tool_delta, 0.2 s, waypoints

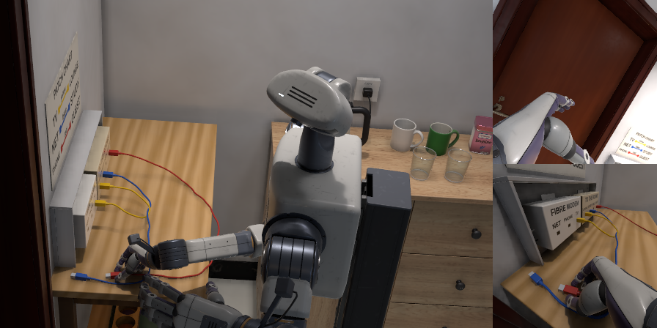R -235 1406 1545, -61 79 -11, -18 0 98, 8, tips 15 31 124, 15 63 126, 6 43 73, -10 40 66, -21 39 59. L -43 886 953, -41 24 88, 89 32 33, 96, tips 15 12 123, 21 -106 124, 4 -106 125, -13 -107 122, -28 -104 102. Camera 1421, 4 55 83, 100 -8 0

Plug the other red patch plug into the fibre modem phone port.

R499500500500500500494t500505500i500494500m500500501r500500500l500500500 L500500500500500500500i500500500m500500500
